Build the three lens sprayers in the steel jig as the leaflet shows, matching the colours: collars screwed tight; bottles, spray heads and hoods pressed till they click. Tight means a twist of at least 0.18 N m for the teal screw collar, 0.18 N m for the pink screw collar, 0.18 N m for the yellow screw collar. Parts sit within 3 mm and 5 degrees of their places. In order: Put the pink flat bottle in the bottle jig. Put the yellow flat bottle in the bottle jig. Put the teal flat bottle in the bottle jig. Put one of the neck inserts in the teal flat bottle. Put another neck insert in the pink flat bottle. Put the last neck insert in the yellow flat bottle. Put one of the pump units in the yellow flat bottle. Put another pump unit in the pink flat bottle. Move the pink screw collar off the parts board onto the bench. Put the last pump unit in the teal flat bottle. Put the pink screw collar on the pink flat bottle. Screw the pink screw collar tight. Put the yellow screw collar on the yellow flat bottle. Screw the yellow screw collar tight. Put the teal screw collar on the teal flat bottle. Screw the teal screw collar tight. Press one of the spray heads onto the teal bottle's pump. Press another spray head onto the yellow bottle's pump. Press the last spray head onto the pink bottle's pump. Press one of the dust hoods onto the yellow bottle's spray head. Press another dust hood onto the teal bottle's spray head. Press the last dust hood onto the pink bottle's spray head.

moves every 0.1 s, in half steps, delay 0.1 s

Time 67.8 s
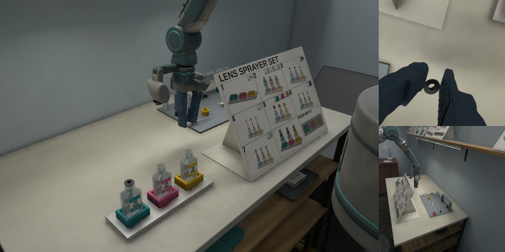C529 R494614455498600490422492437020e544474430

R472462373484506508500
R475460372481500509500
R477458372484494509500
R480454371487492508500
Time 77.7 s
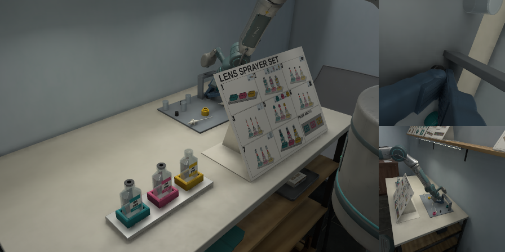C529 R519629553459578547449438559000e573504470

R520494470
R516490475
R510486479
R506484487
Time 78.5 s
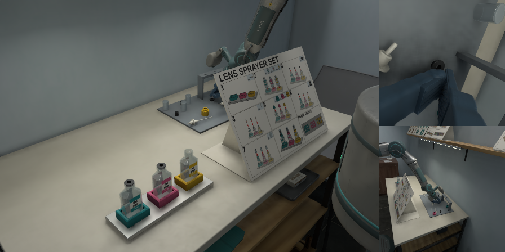C529 R524627547460579547448439560000e575497470

R502490491503466484500
R502486491505458480500
R503488489504458480500
R500490487502458483500
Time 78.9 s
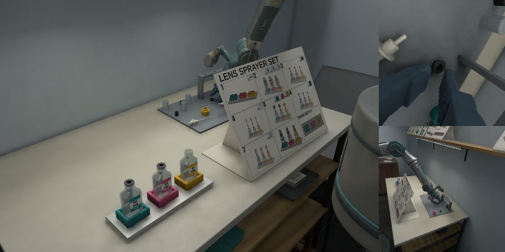C529 R524626547459582541433443548025e576496470

R503490486501458484500
R499488487498460485500
R493484486494464483500
R490484485489468483500
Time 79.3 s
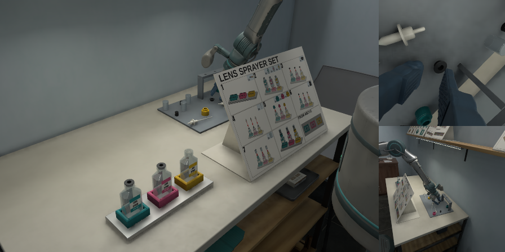C529 R524624545459586529417451525026e577496470

R491484484487470481500
R493482487487470481500
R493480495484472481500
R496482503483474480500
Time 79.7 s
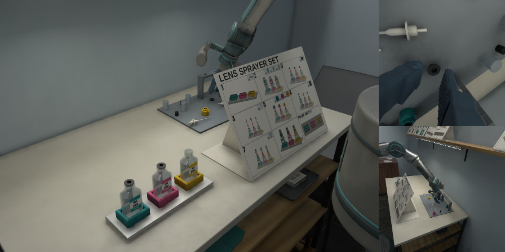C529 R521621543465593514407464510026e576498470

R500486504486480483500
R502490500491488488500
R502492498
hold
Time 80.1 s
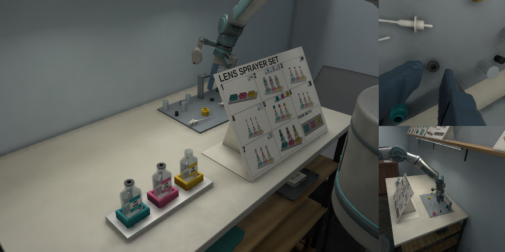C529 R521619544476597500403476499026e574506471

R502496498500500500500
hold
hold
hold
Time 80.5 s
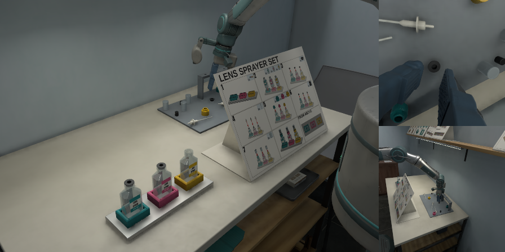C529 R521619544476597500403476499026e574506471

hold
R498496498
hold
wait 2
R494518496
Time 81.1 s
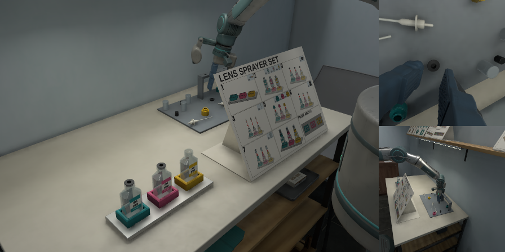C529 R521619544476597500403476499026e574507471

R488538496500498500500
R486550494
R490542496
R498530496
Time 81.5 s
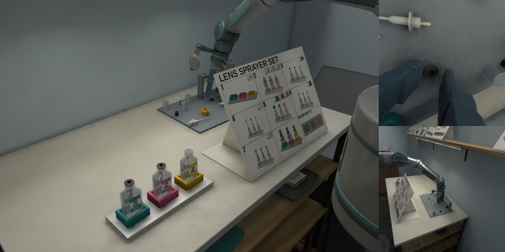C529 R519626544476597499403476498026e573514472

R502518496
R502506498
hold
hold
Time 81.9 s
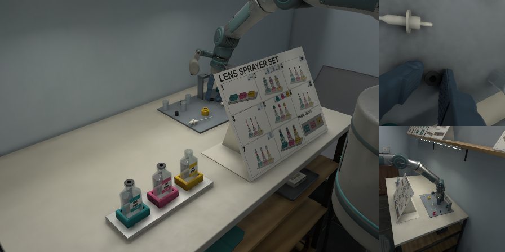C529 R519630544476597499403476498026e573518472

hold
R500500496500500500497
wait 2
R500504496
R500504496
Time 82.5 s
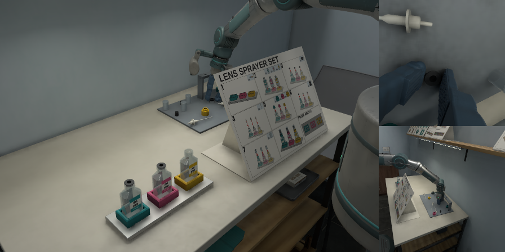C529 R519630544476597499403476498023e573519472

hold
hold
hold
R498502496500500502497
hold
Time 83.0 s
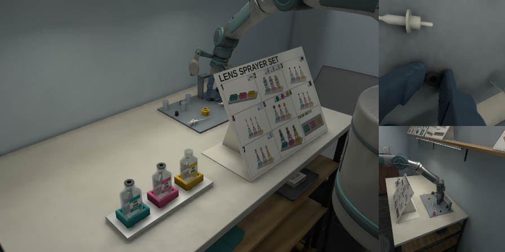C529 R519630544477597499403477498023e573520472

hold
hold
R500502496502500502497
hold
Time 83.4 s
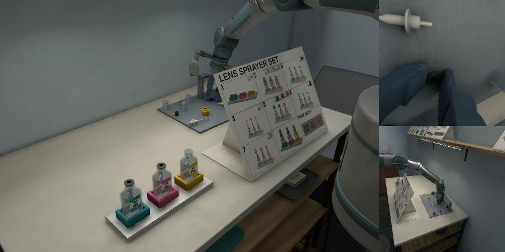C529 R519631544476597499403476498020e573520472

R500502496500500500496
R500502496500500500509
hold
hold
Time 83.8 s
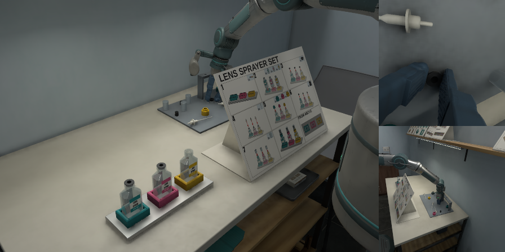C529 R519631544476597500403476498020e573519472

R500476494
R498452488
R488434464510498500500
R483438430516496498500
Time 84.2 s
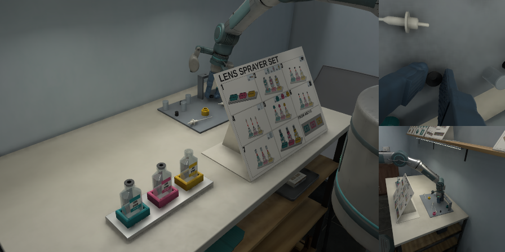C529 R518625543476597500403476498020e573514471

R474446402518496486500
R467456387517496472500
R456468379501508464500
R452472374486526461500
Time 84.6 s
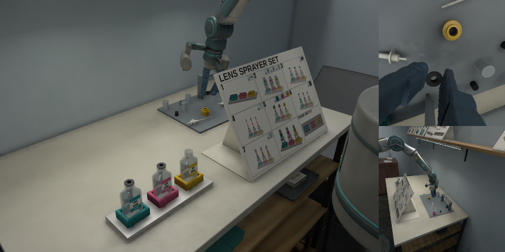C529 R513616523486598512401487493020e565490461

R454476374473542461500
R456474373471550461500
R456474372474548460500
R457474368477542464500
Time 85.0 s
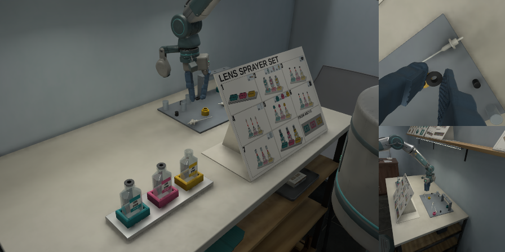C529 R503611498513599495403514522020e551489450

R464474367478528471500
R470474364479514482500
R478472364481496495500
R484472364482482510500
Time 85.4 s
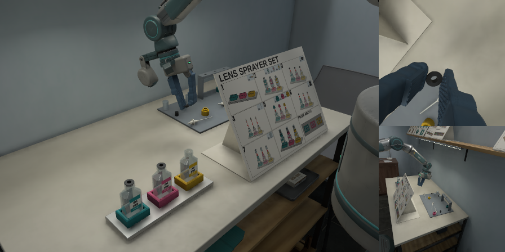C529 R495606472528594479412534533020e542493440

R494474365484464524500
R500474367486448539500
R507474370490434548500
R512474373495426553500
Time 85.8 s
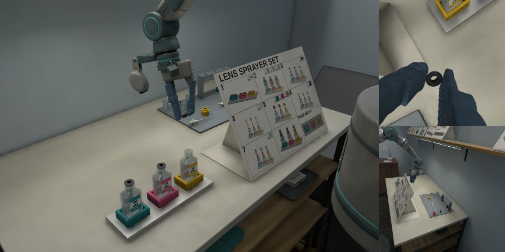C529 R494602445516596477402518503020e542476428

R512474376502424554500
R511476378508424552500
R510478401510436543500
R509484427509452531500
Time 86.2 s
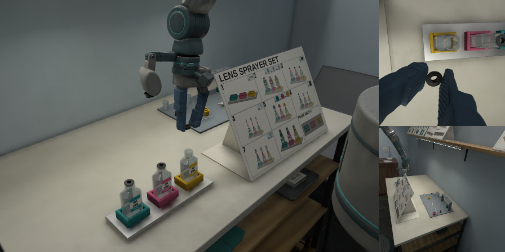C529 R496597420491598483413484453020e549456413

R504490455504470519500
R503494475502484511500
R503496490501492506500
hold
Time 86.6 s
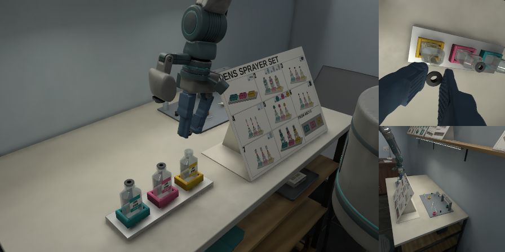C529 R497596411482597484426476437020e552450406

hold
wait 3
R504498501
R506498502
hold
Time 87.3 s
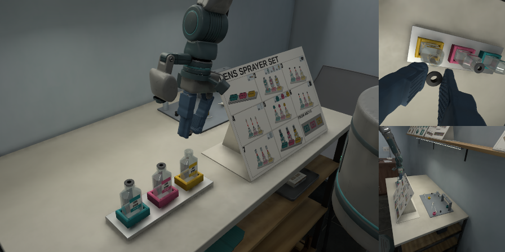C529 R497596411482597484427476436020e552450406

hold
hold
R502512491
R500528484500500503500
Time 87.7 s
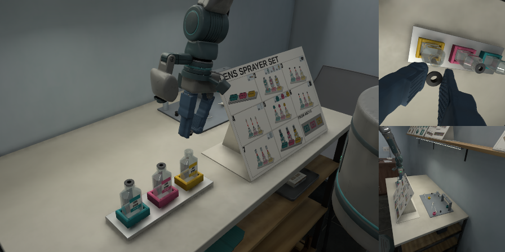C529 R497596412482597484427476436020e552450406

R500538482
R501534487502500504500
R504528493
R504524498
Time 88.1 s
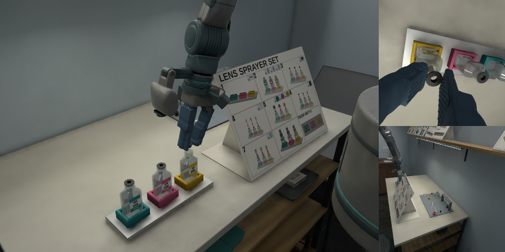C529 R497603408480597485428475436020e548454406

R503516500
R503510500
hold
hold
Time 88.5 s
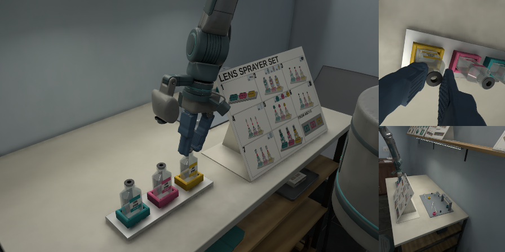C529 R497607408480597485428475436020e545457407

R503500500497502500510
R503500500497502500509
hold
hold
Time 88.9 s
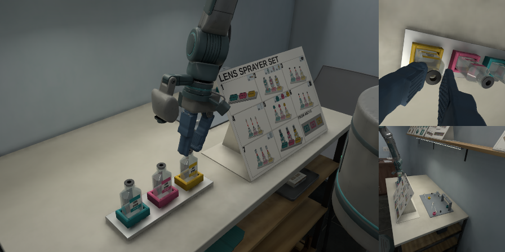C529 R497606408480597484427474436029e545457407

hold
R501496498
R500490497
R500472500501502498500
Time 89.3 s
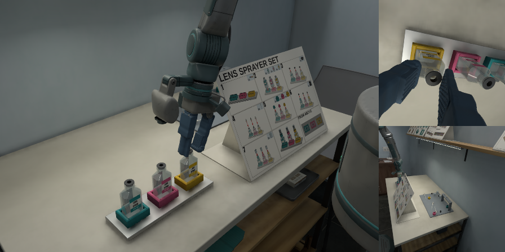C529 R496607408480597484427474437029e545457407

R499456510503506497492
R494466537506520492500
R489490564509536486500
R486510585511548483500
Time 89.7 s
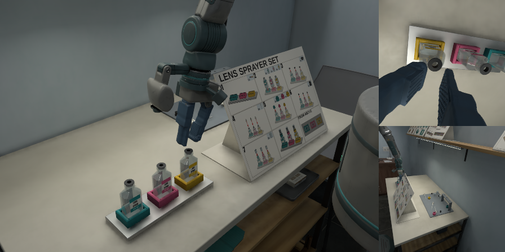C529 R495601413482598489421479443021e548453406

R484520604512558486500
R487528618511566492500
R492530624506570502500
R498528626499570510500
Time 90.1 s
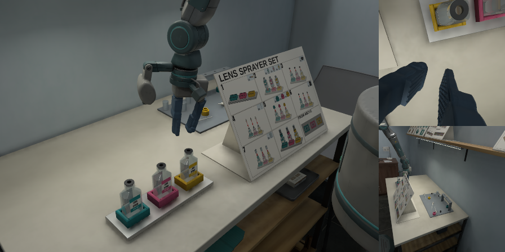C529 R492606434489599500403489479021e545459413

R507524626492570515500
R513522624490570512500
R520518623494568499500
R522518620500566490500
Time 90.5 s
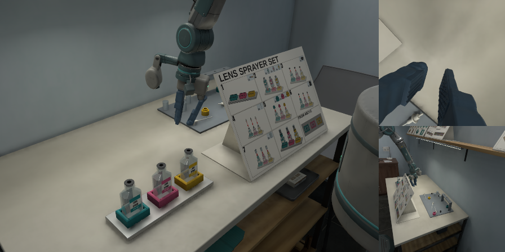C529 R492611459482598502405483527021e547467428

R526514616507568495500
R527510607513566505500
R523504585514554510500
R517502559512536511500
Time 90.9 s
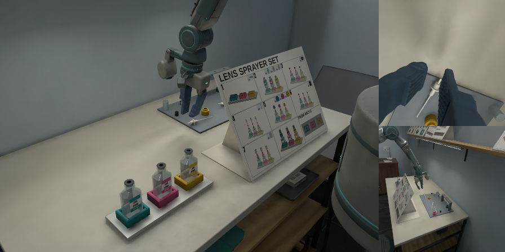C529 R497614482487598512427482566021e550474438

R510502533508520509500
R505500515504510504500
R502498504
R502496501502502501500
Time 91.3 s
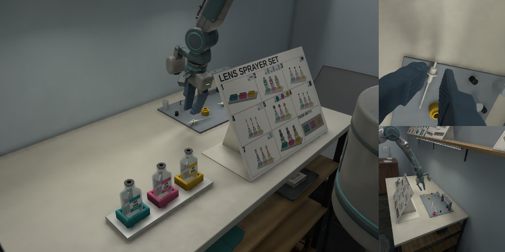C529 R499615489485597518437476574021e551475441

hold
hold
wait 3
R500498497
hold
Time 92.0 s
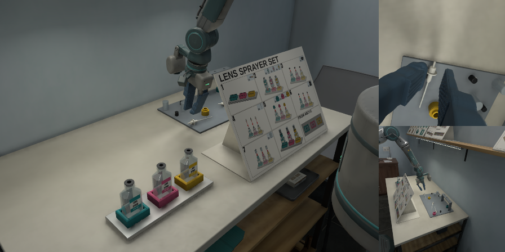C529 R499615489484597519438476574021e551475441

hold
hold
R497518503
R492540506500502500500
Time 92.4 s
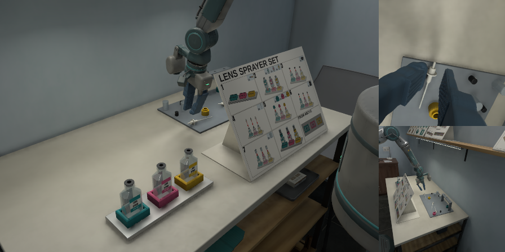C529 R498616489484597519438476574021e551476441

R492552506
R496546505
R500540500
R501536498
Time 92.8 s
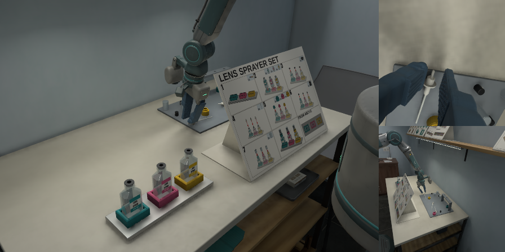C529 R497625490485597518438476575021e548483443

R503528497
R505520497
R504508498
R501502498
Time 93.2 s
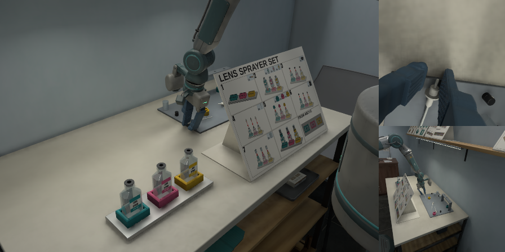C529 R497631490485597519438476575021e547488444

hold
R501500498500500500486
hold
hold
hold
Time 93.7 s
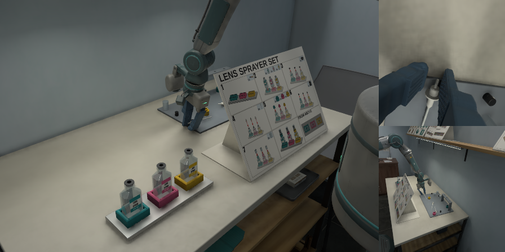C529 R497631490485597518438476575015e547488444

hold
hold
R501498498500500500496
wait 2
R501472496
R502448488494496498500
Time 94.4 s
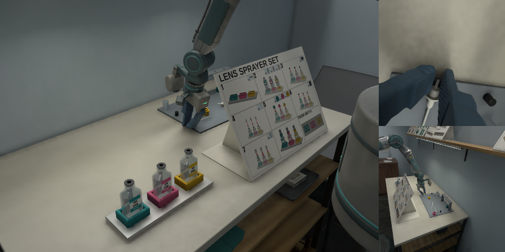C529 R497631490485597518438476575011e547488444

R502430463481486492500
R505432434465474489500
R501430408451464489500
R501428387438456490500
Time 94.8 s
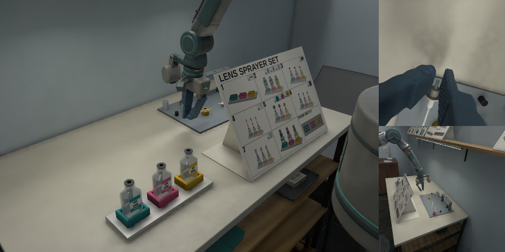C529 R498618481489599502429490570011e549480442

R502426371428450492500
R503424365423450500500
R504422367421452505500
R503420368420456510500
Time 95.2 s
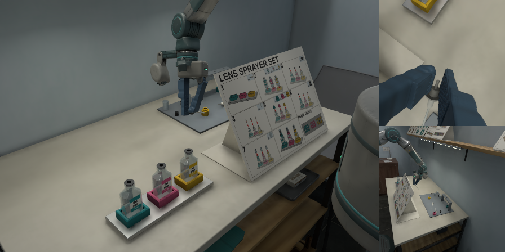C529 R498604456499589455410519539011e550478441

R503418370418460515500
R503416371417464520500
R504416374417470524500
R505418378418476526500
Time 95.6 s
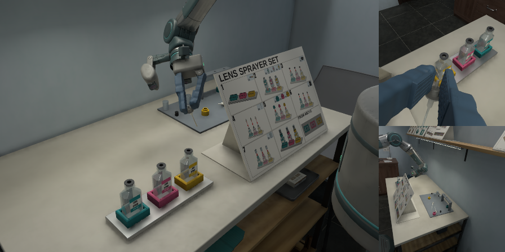C529 R498587430509555417402519501011e546485442

R504428395427482523500
R504444423443490518500
R503462451461494511500
R505478472478498507500
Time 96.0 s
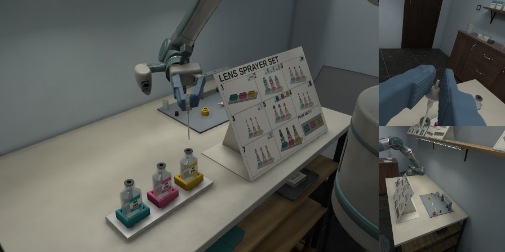C529 R498575412514516402401501486011e541493439

R503488486490498503500
R503496494496500501500
R502498499
hold
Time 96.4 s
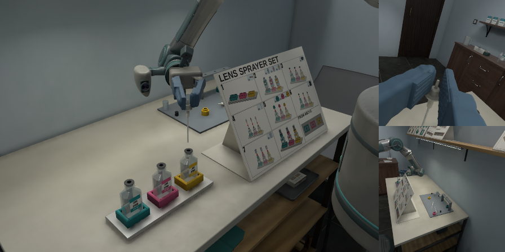C529 R498573409515509402401498485011e539495438

hold
hold
R504498499
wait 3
R503508490500498500500
R503522482501498498500
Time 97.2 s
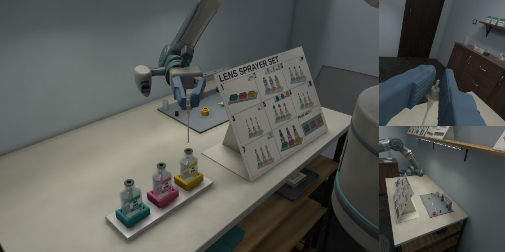C529 R498573409515509402401498485011e539495438

R502538484501498498500
R504546493
R504558499
R502562500
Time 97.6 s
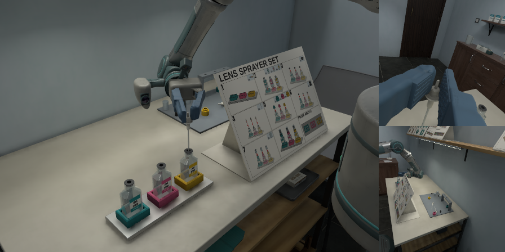C529 R498581406516509402401499484011e537500437

R502562500
R502554498
R504540499
R504528499
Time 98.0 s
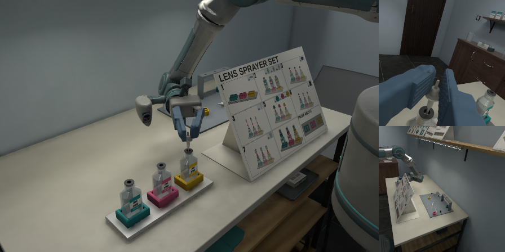C529 R498594407516509402401499484011e536512438

R502524500
R502524498
R502518498
R504512499
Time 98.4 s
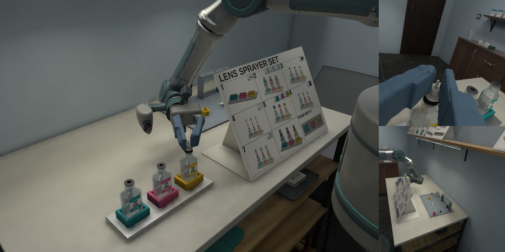C529 R498599407516509402401499484011e536517438

hold
R502500500
hold
hold
R502500500500500500510
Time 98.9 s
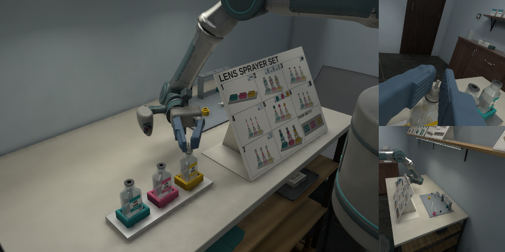C529 R498600406516509402401499484011e535519438

hold
hold
hold
hold
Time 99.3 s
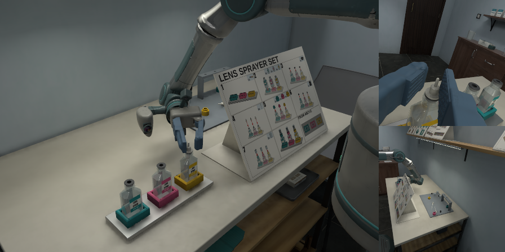C529 R498601407516509402401499484021e535519439

R500496498
R498492510
R495486530
R497484560507500497500
R503488588516502491500
